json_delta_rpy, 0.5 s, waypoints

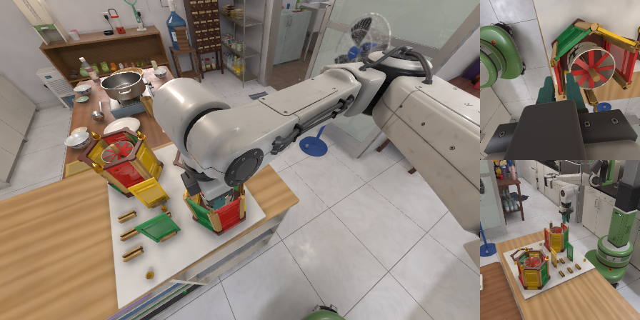R 679 127 1060, 0 0 -100, 100 2 0, 22. Base. Camera 508 158 1405, 54 -31 -78, -49 -87 0

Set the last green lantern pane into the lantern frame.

{"arm": {"position": {"x": 57.0, "y": 154.9, "z": -44.7}, "rotation": {"roll": 0.0, "pitch": 0.0, "yaw": -0.1}}, "base": {"forward": -0.2, "left": 0.0, "turn_left": 0.0}}
